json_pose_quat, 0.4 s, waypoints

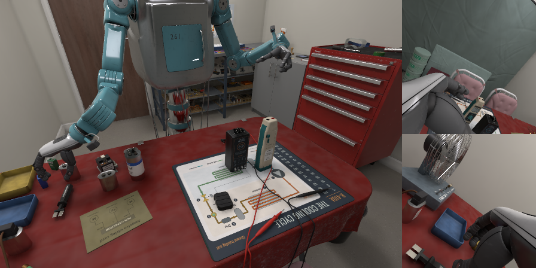R 399 -600 96, 0 -29 -96, -30 -91 27, 36, tips 15 21 124, 21 73 125, 4 72 125. L 447 211 312, 3 -95 -31, -100 -5 7, 96, tips 15 12 123, 21 -106 124, 4 -106 125. Base. Camera 1019 -480 494, -73 45 -51, 54 84 -3
{"right": {"position": [0.399, -0.600, 0.096], "rotation": [0.144, 0.978, -0.151, 0.024], "gripper": 0.036, "thumb": [0.015, 0.021, 0.124], "index": [0.021, 0.073, 0.125], "middle": [0.004, 0.072, 0.125]}, "left": {"position": [0.447, 0.211, 0.312], "rotation": [0.425, 0.601, -0.541, 0.407], "gripper": 0.096, "thumb": [0.015, 0.012, 0.123], "index": [0.021, -0.106, 0.124], "middle": [0.004, -0.106, 0.125]}, "base": [0.000, 0.000, 0.000]}

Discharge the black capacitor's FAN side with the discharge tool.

{"right": {"position": [0.391, -0.602, 0.019], "rotation": [0.160, 0.975, -0.154, 0.009], "thumb": [0.015, 0.022, 0.124]}}
